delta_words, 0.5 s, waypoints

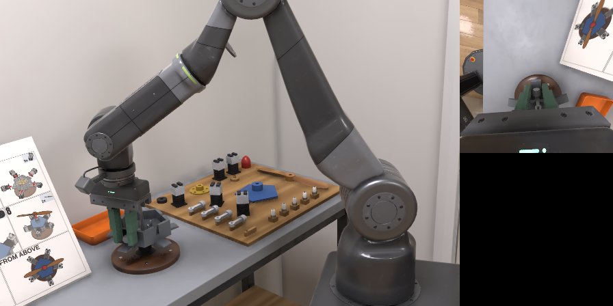R -238 529 1038, -1 100 -1, -90 -1 43, 23. Base. Camera 1424, -2 33 94, 100 6 0

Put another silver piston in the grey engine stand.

R up 13 tipaway 0 open 2 B500500500
